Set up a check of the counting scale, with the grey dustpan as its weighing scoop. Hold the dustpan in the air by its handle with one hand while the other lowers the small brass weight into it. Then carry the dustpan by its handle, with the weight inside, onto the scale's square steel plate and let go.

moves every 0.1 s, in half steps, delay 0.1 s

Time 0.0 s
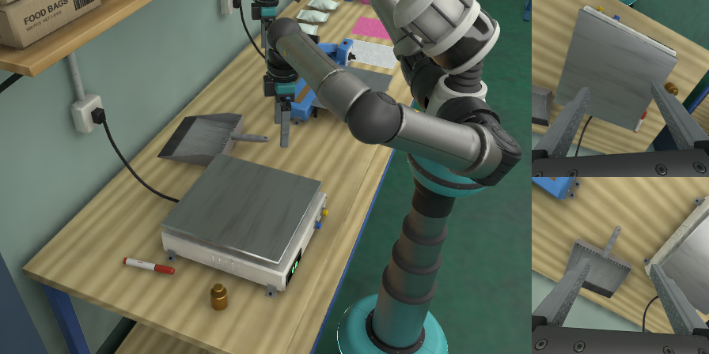C540 R503669587499600500513500401080e570616598 L512671495500600500511500401080e549622439

hold
R500504500 L500504500
R500512500e500512500 L500512500e500512500
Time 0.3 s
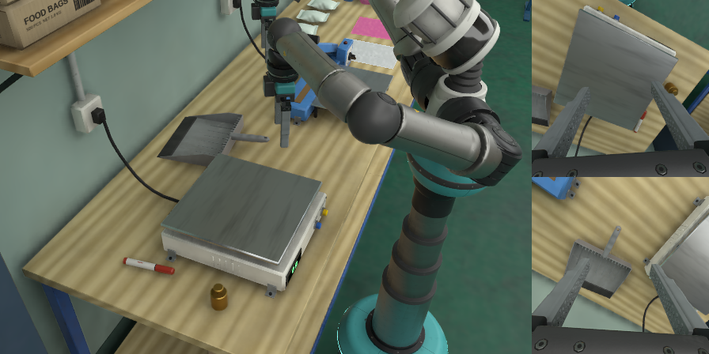C540 R503669587499600500513500401080e570616598 L512671495500600500511500401080e549622439

R500524500e500526500 L500524500e500524500
R500534500e500536500 L500534500e500536500
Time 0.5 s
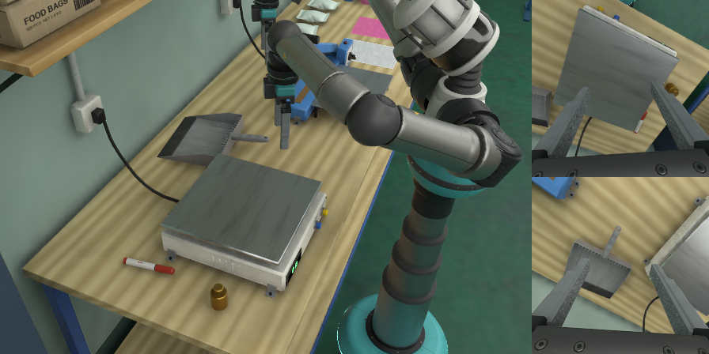C540 R503671587499600500513500401080e570617598 L512673495500600500511500401080e549624439

R500544500e500540500 L500542500e500542500
R500554500e500546502 L500552500e498548499
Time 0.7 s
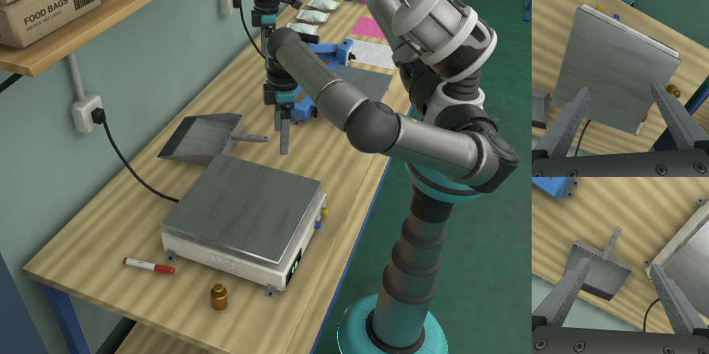C540 R503675587499600500513500401080e570621598 L512677495500600500511500401080e549627439

R500550500e500546502 L500552500e498546499
R500544500e500542500 L500544500e500542500
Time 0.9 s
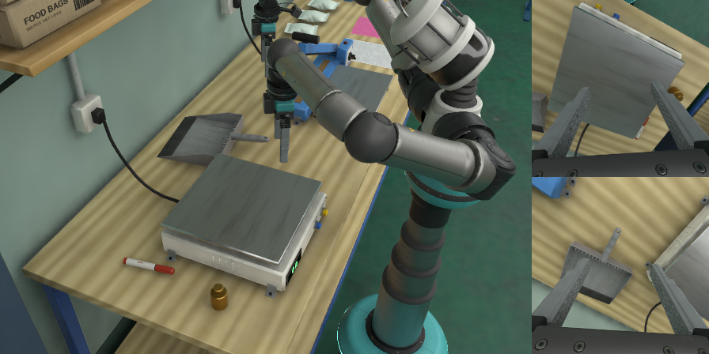C540 R503681587499600500512500401080e570626598 L512683495500600500511500401080e548633439

R500540500e500542500 L500540500e500540500
R500540500e500542500 L500540500e500540500
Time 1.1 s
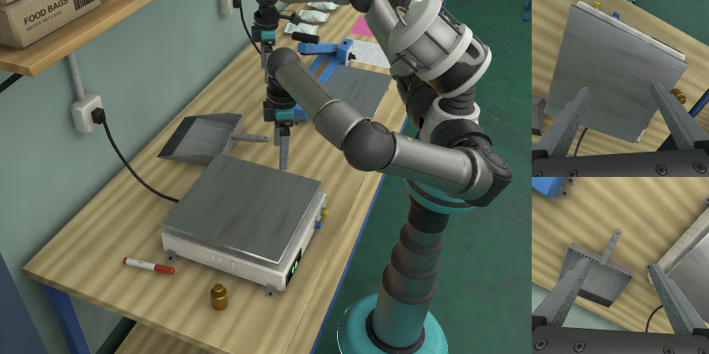C540 R503686587499600500513500401080e570630598 L512688495500600500511500401080e548637439

R500542500e500542500 L500542500e500542500
R500542500e500542500 L500542500e500542500
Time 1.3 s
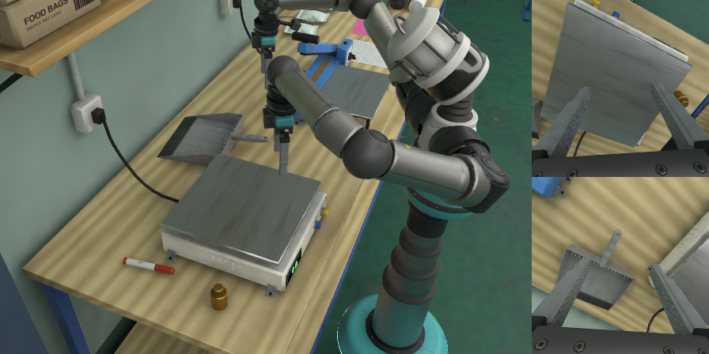C540 R503691588499600500512500401080e570635598 L512692495500600500511500401080e548642439

R500540500e500540500 L500542500e500542500
R500538500e500540500 L500538500e500540500
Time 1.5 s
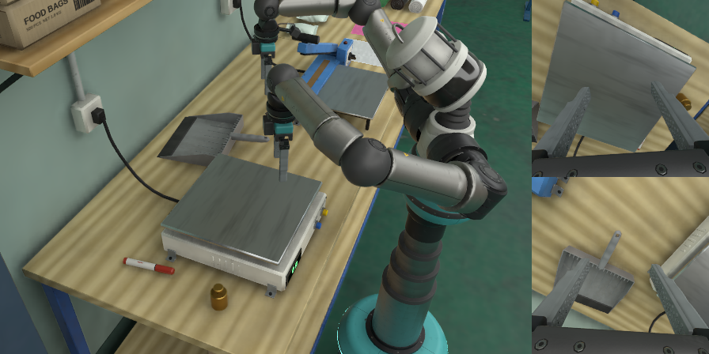C540 R503695587499600500513500401080e570640598 L512697495500600500511500401080e548646439

R500540500e500540500 L500540500e500540500
R500540500e500540500 L500538500e500540500
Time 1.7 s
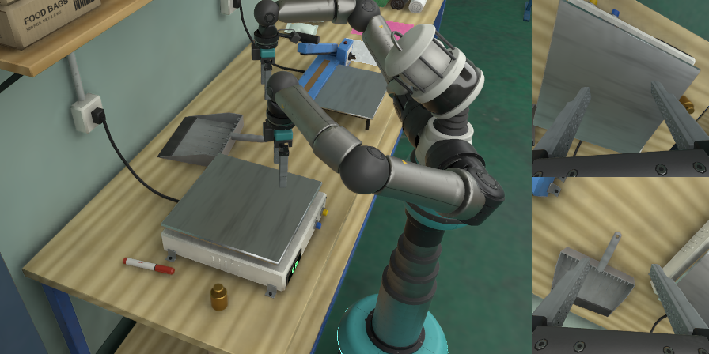C540 R503699587499600500513500401080e570644598 L512701495500600500511500401080e548651439

R500538500e500540500 L500538500e500540500
R500538500e500540500 L500538500e500538500
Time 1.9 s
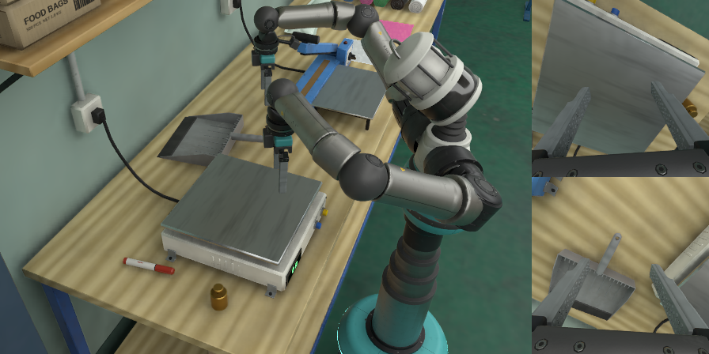C540 R503704587499600500513500401080e570648598 L512706495500600500511500401080e548655439

R500538500e500538500 L500540500e500538500
R500536500e500536498 L500536500e500536500
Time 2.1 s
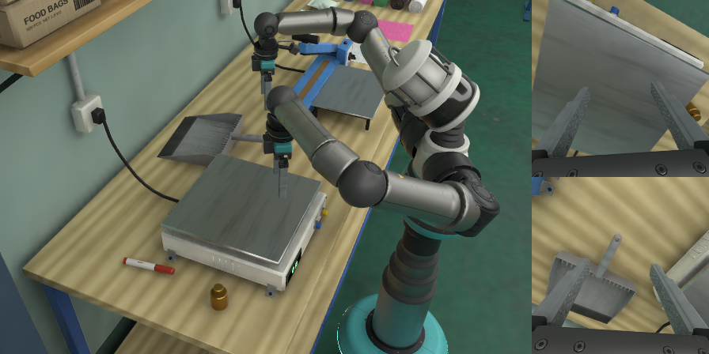C540 R503708588499600500513500401080e570653598 L512710495500600500511500401080e548660439

R500528500e501534496 L500528500e502534501
R500516500e501526496 L500516500e503524503
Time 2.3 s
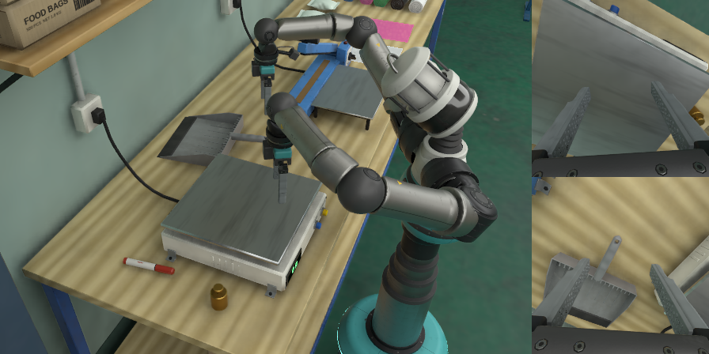C540 R503712588500600500513500401080e570657598 L512714495500600500511500401080e548664439

hold
hold
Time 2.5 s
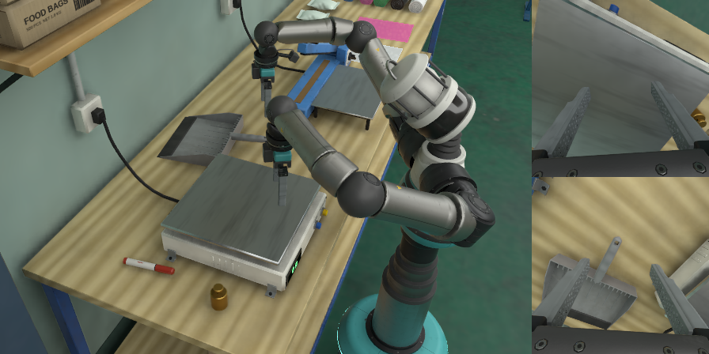C540 R503713588500600499512500401080e570660598 L512715495500600500511500401080e549667439

hold
hold
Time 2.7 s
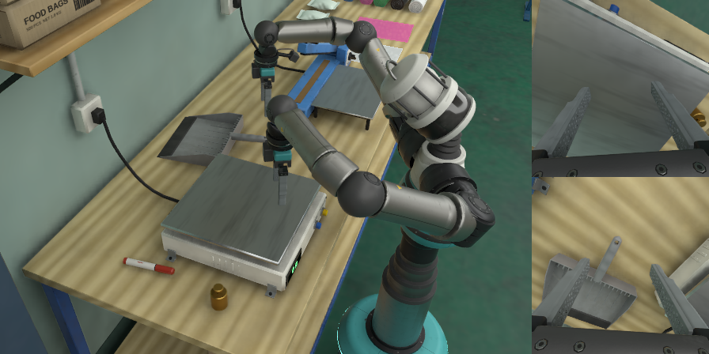C540 R503713587499600500513500401080e570660598 L512715495500600500511500401080e549667439

hold
R488512503500504510500 L484502475500496502500
R477522507499510521500 L467500448499492502500
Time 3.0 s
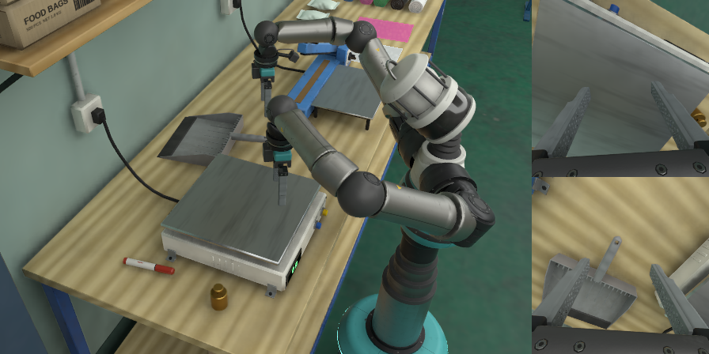C540 R503713588499600500513500401080e570660598 L512715495500600500511500401080e549667439

R472526511498512525500 L455500428499490504500
R470528513498512527500 L449500422497488507500
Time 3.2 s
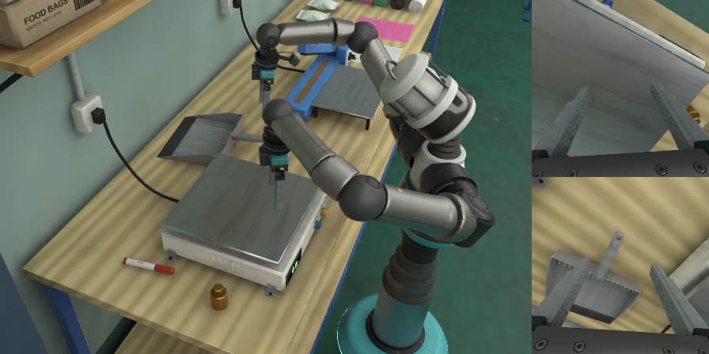C540 R500715588492600499509500400080e572662600 L508715490499600500514500401080e549668437

R469526509499514529500 L446502416497486507500
R471526509500514529472 L446502416497486507500
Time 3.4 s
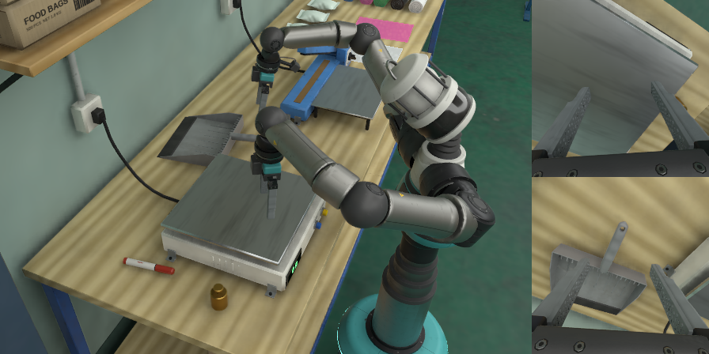C540 R497718590482598499504500400080e574664603 L503715481496600499518500402080e550669433

R474526510500514529500 L446506416497486507500e505506478
R476526510500514529500 L446510416497486507480e504506483
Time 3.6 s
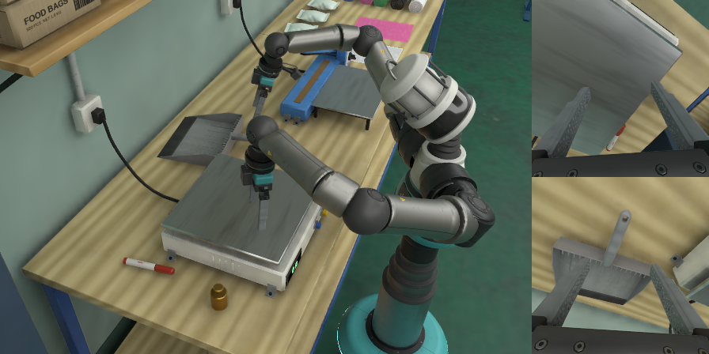C540 R494721591471596501499500400080e577667606 L497715472494600498524500403080e550670430

R476526510502512528500 L446514418498486509500
R476526510504512528500 L447522420498486509500
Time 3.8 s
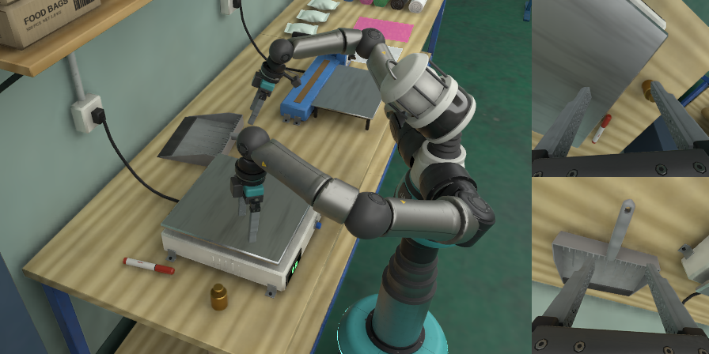C540 R491724592461592502493500400062e579671609 L491716463492600497529500404075e551671428

R478526509505514530500 L449534423497486507500
R480526511503514530500 L455546428497486507500
